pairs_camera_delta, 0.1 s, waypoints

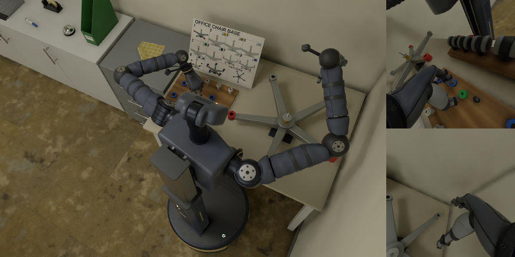R 563 -241 1335, 11 46 88, 65 -71 29, 96, tips 15 -12 123, 21 106 124, 4 106 125, -13 107 122, -28 104 102. L 6 -192 1738, 11 46 88, -55 -71 44, 34, tips 15 -22 124, 24 -71 126, 6 -71 126, -10 -40 66, -21 -39 59. Base. Camera 2300, -11 -46 -88

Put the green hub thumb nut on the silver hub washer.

R: position x=+1 y=+1 z=+0 thumb thumb_x=+0 thumb_y=+0 thumb_z=+0 | L: position x=-4 y=+7 z=+19 rotation rx=+0.0 ry=+0.2 rz=+0.4 grip=+1 thumb thumb_x=+0 thumb_y=+0 thumb_z=+0 index index_x=+0 index_y=-1 index_z=+0 middle middle_x=+0 middle_y=-1 middle_z=+0 ring ring_x=+0 ring_y=+0 ring_z=+0 little little_x=+0 little_y=+0 little_z=+0 | base forward=+0 left=+0 turn_left=-0.1
